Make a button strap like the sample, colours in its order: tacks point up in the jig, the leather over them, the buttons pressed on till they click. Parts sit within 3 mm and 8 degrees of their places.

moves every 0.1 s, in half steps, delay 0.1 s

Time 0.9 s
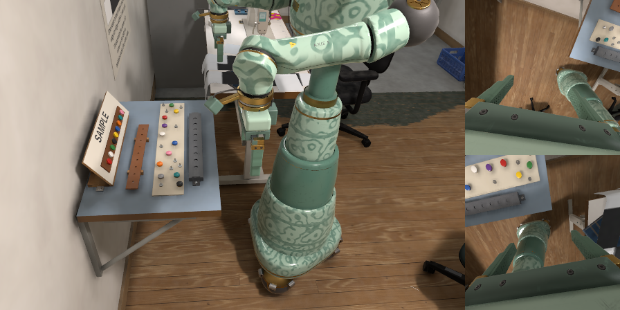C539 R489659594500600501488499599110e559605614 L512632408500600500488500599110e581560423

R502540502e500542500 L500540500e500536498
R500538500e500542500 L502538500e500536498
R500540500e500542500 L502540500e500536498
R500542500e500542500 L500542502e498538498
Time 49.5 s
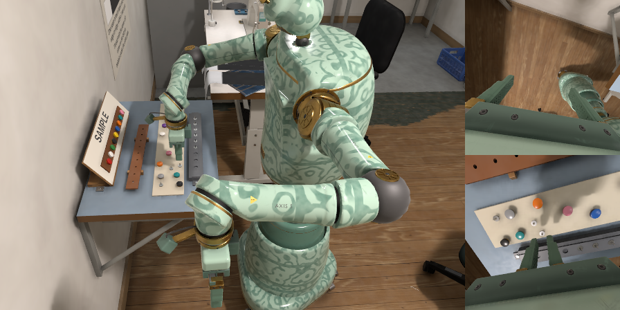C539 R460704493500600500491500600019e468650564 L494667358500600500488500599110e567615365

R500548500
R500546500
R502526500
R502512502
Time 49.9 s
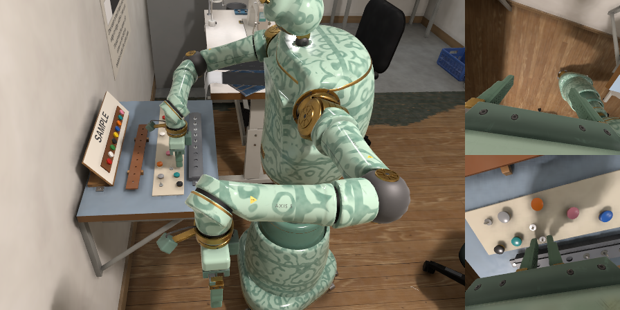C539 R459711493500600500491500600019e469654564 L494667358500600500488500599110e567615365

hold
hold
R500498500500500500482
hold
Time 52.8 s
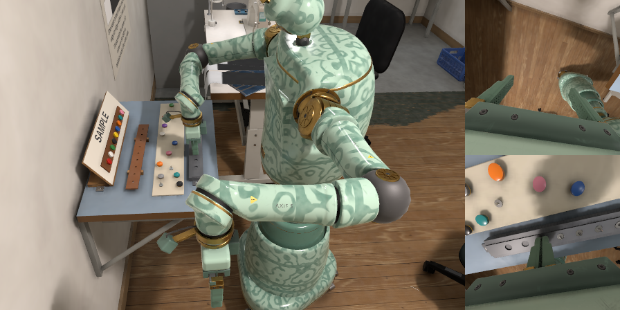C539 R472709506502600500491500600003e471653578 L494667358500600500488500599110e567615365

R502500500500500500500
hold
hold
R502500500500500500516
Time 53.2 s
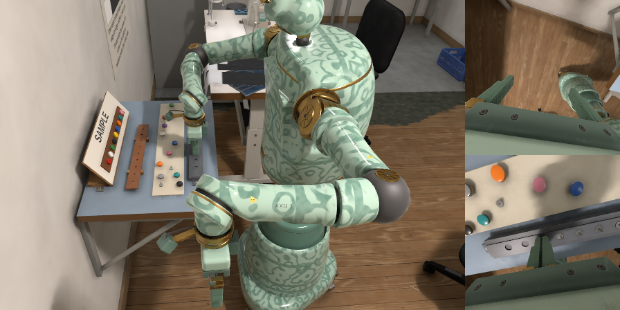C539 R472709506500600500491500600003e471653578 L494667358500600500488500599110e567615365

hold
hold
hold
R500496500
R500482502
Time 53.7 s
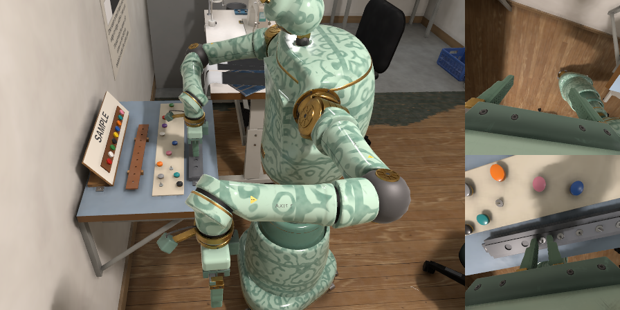C539 R472710506500600500491500600019e471653578 L494667358500600500488500599110e567615365

R494468497
R469472476e491486473
R442486450e491498448
R426500436e493506432
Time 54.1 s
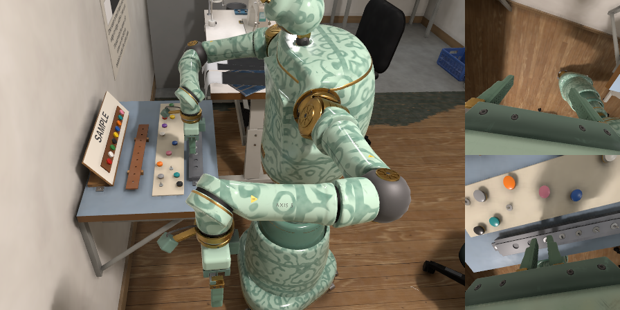C539 R468705502500600500491500600019e470650576 L495667358500600500488500599110e567615365

R424508436e495508429
R440510450e500510441
R460508467
R480504483
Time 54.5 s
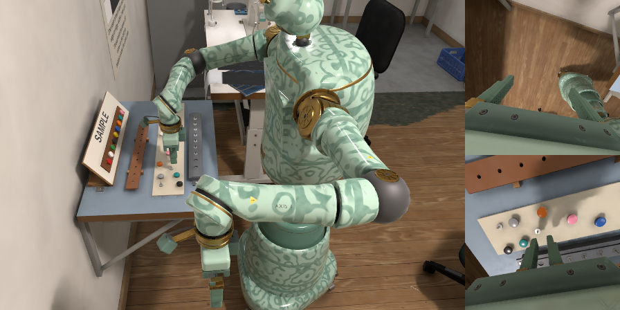C539 R454706491501600500491500600019e469652562 L494667358500600500488500599110e567615365

R493502495
hold
hold
R500514502
R500528502
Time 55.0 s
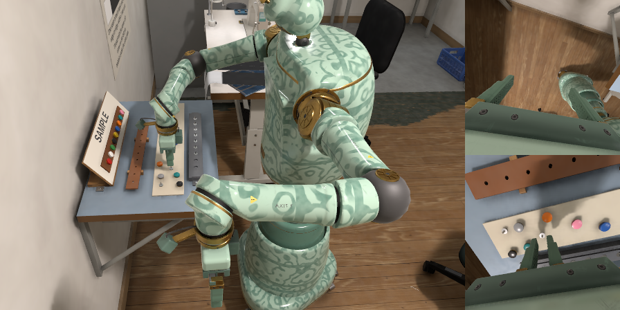C539 R453707489500600500491500600019e469652560 L494667358500600500488500599110e567615365

R500530502
R500520500
R502510500
hold
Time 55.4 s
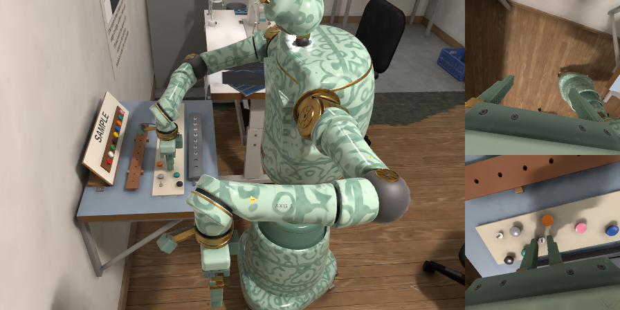C539 R452712489500600500491500600019e470655559 L494667358500600500488500599110e567615365

hold
R500500500500500500482
hold
hold
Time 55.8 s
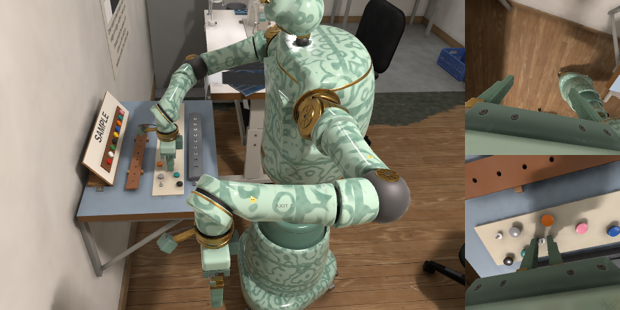C539 R452712489500600500491500600013e470656559 L494667358500600500488500599110e567615365

hold
R500496500
R500484500
R506468503500500498500
R529458512501500492500
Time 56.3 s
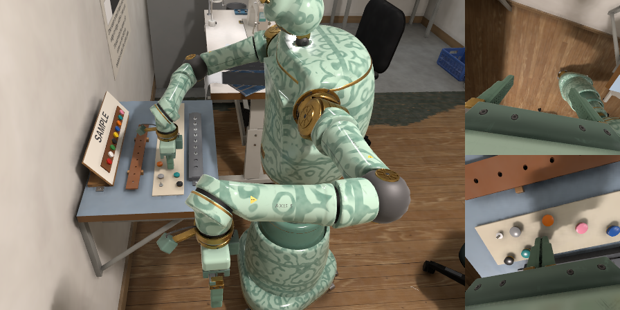C539 R452711489500600500491500600002e470655559 L494667358500600500488500599110e567615365

R556460521502500484500
R575474528503500480500
R583490531503500478500
R571498525503500478500e503506525
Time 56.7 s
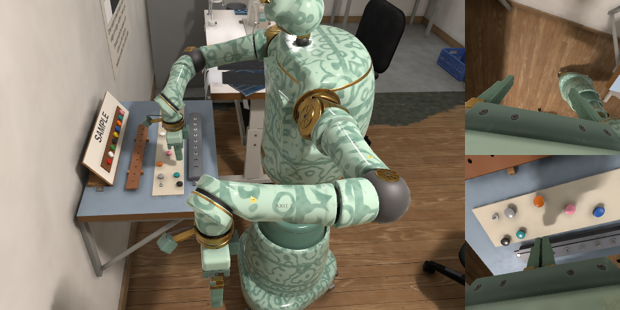C539 R462704493508600501491500600002e468650564 L494667358500600500488500599110e567615365

R550500519502500482500
R527500510502500488500
R510500503
hold
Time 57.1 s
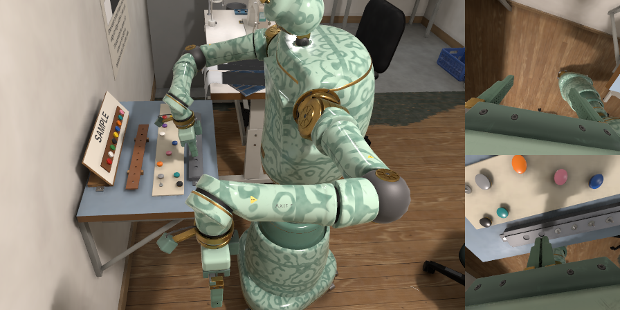C539 R473704497520598502492500600002e469651568 L494667358500600500488500599110e567615365

hold
R500512500
R500524500
R502526500
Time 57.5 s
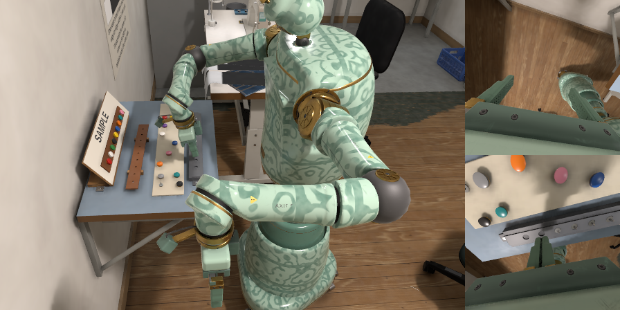C539 R473705497521598502492500600002e469651567 L494667358500600500488500599110e567615365

R502518500
R498510500
R496504499500500502500
R498502500498500512500
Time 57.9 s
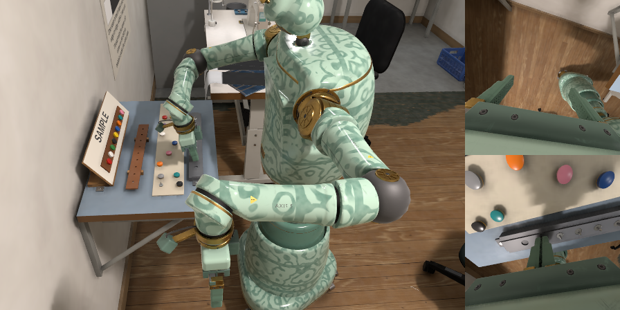C539 R473709497521598502491500600002e470654567 L494667358500600500488500599110e567615365

R502502500497500522500
R504502501496500528500
R504502501498500528500
R504500501500500516500
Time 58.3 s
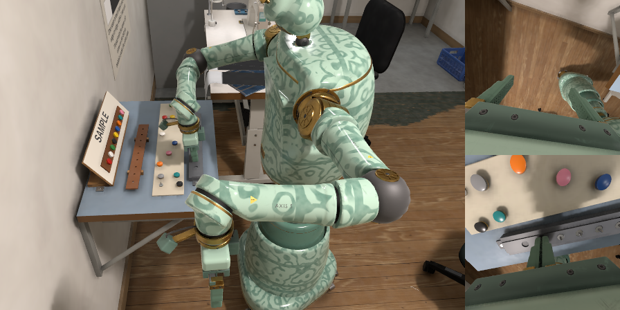C539 R473709496507600500492500600002e470654568 L494667358500600500488500599110e567615365

R502500500499500504500
hold
hold
R502500500500500500516
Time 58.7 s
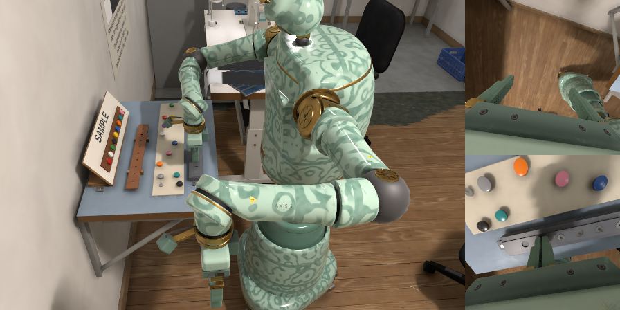C539 R473710496500600500492500600003e469653569 L494667358500600500488500599110e567615365

hold
hold
hold
R500496502
R500482502
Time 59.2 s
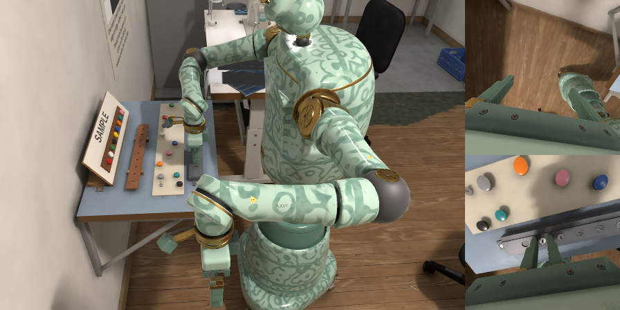C539 R473710496500600500492500600019e470654568 L494667358500600500488500599110e567615365

R495468495e495484495
R472470470e494486469
R447482443e496492441
R431496425e500498423
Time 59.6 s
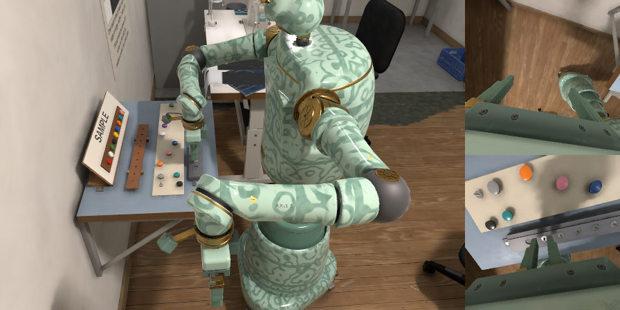C539 R471705494500600500492500600019e469651566 L495667358500600500488500599110e567615365

R426506420e507504414
R426510420e514506409
R429510424e518504408
R445508440
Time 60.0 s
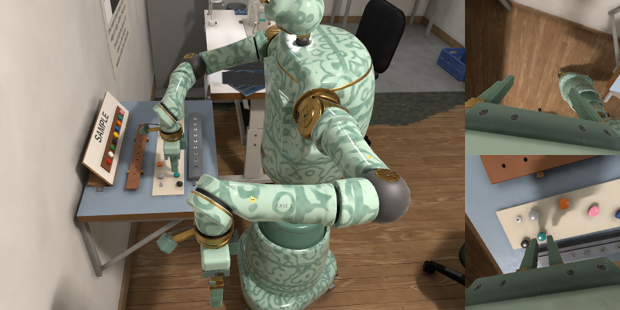C539 R456705478501600501492500600019e470651549 L494667358500600500488500599110e567615365

R463504461
R480502481
hold
hold
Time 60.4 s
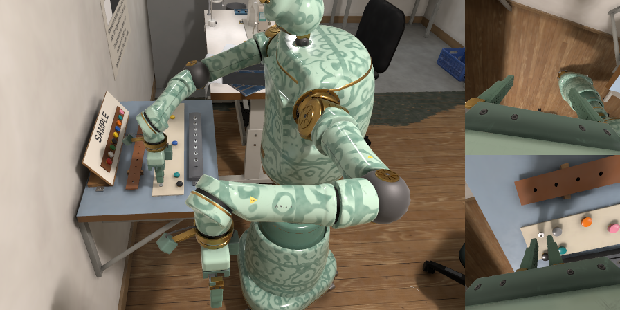C539 R447707469501600501492500600019e473651536 L494667358500600500488500599110e567615365

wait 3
R500498500
hold
hold
R500498500
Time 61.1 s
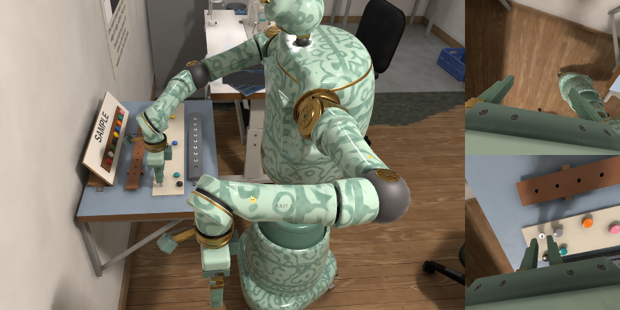C539 R447707469500600500492500600019e473651536 L494667358500600500488500599110e567615365

hold
R500502500
R502514500
R502526500
R502528500
R502520500
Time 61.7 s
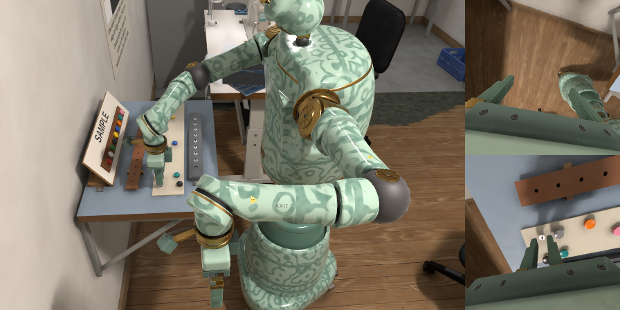C539 R447710469500600500492500600019e473652536 L494667358500600500488500599110e567615365

R502510500
hold
hold
R500500502500500500482
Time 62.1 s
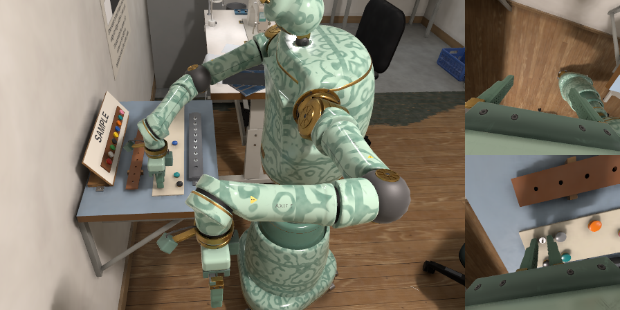C539 R447712469500600500492500600019e474654536 L494667358500600500488500599110e567615365

hold
hold
R500498500
R500496500
R502482500
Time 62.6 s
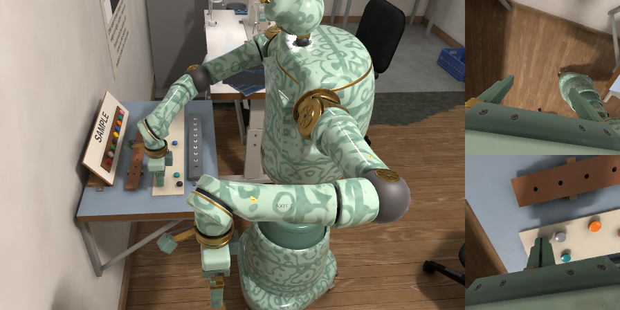C539 R447713469500600500492500600003e474654536 L494667358500600500488500599110e567615365

R506468503
R526460519501500494500
R550458535502500488500
R568472549502500484500
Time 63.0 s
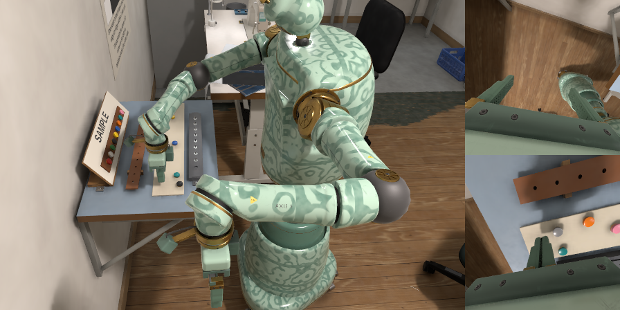C539 R449707470501600500492500600003e472651538 L494667358500600500488500599110e567615365

R577490556502500484500
R581500559502500482500
R577502556502500482500
R563502544502500484500
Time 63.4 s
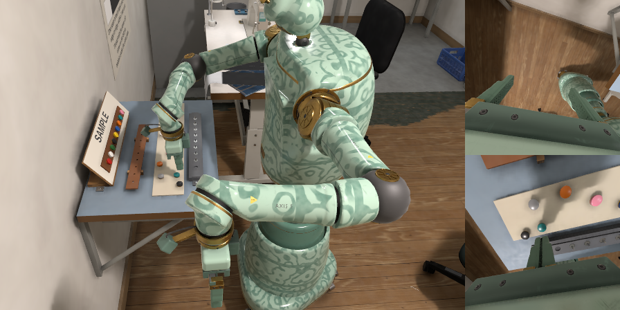C539 R464704481511599500492501600003e469651552 L494667358500600500488500599110e567615365

R545502530504500486500e501508526
R524500515503500490500
hold
hold
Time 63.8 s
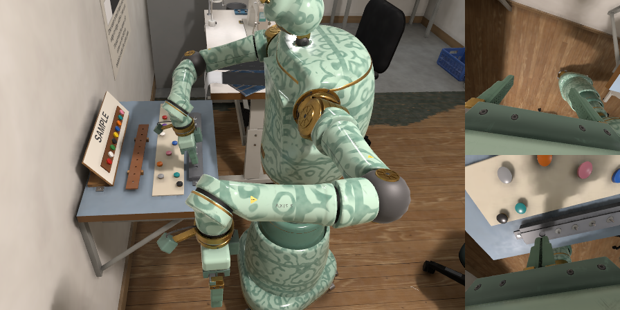C539 R474704488520598502492500600003e469652558 L494667358500600500488500599110e567615365

hold
R502512500
R504524501
R502524500
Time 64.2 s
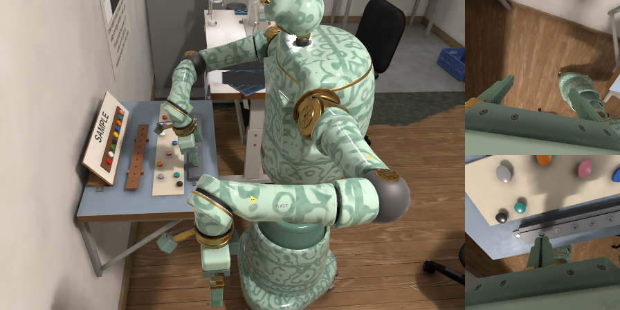C539 R474705488521598502492500600003e469652558 L494667358500600500488500599110e567615365

R500516502
R498510502
R498506500500500502500
R498504500498500512500
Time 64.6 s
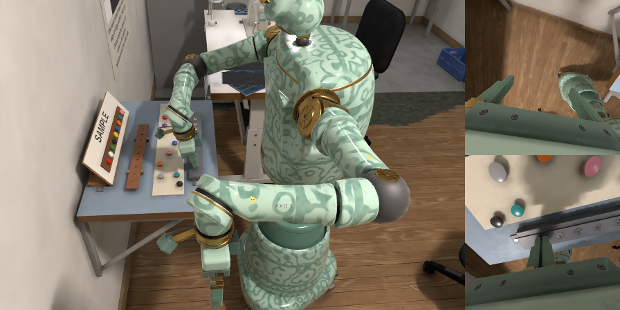C539 R474709488521598502491500600003e470655558 L494667358500600500488500599110e567615365

R500504500497500522500
R504502501496500528500
R504502502497500526500
R504502502498500516500
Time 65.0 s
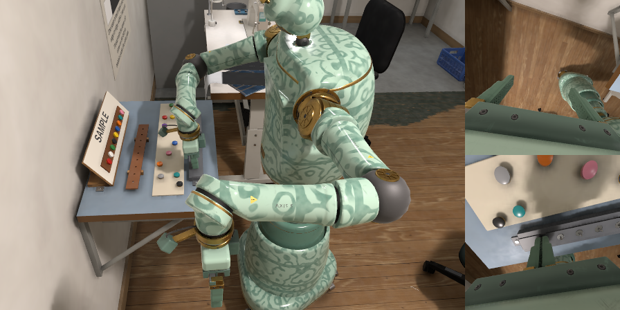C539 R474709488507600501491500600003e470655559 L494667358500600500488500599110e567615365

hold
R502500500
hold
R502500500500500500516
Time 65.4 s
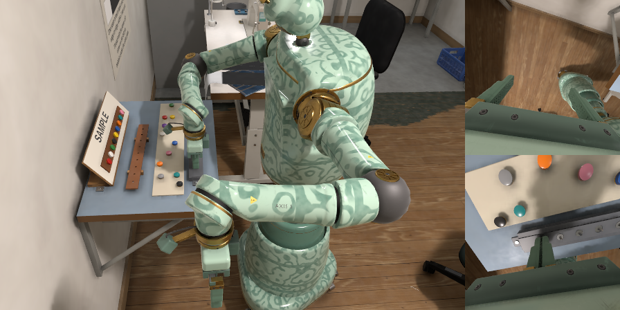C539 R474710488500600500491500600003e470654560 L494667358500600500488500599110e567615365

hold
hold
hold
R500498500
R500488500
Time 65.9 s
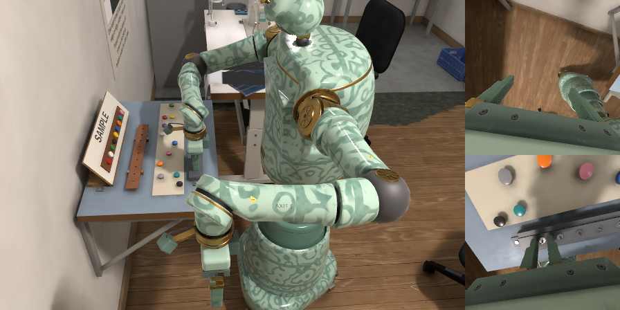C539 R474710488500600500491500600019e470655560 L494667358500600500488500599110e567615365

R498476502502496500500e496488499
R479468509500480500500e497488508
R456468516500462500500e498490516
R435478522500450500500e499500520
